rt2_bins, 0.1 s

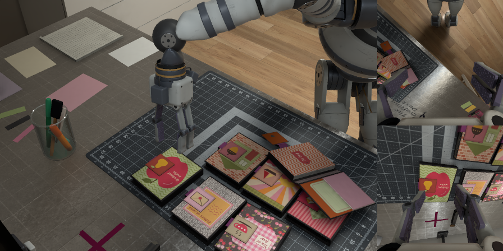R 349 -614 108, 29 -2 -96, 61 77 17, 61. L 279 -38 308, 0 0 -100, 0 100 0, 120. Camera 1029 -601 779, -73 3 -68, 5 100 -1

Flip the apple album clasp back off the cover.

0 127 123 123 130 126 124 125 128 128 128 128 128 128 0
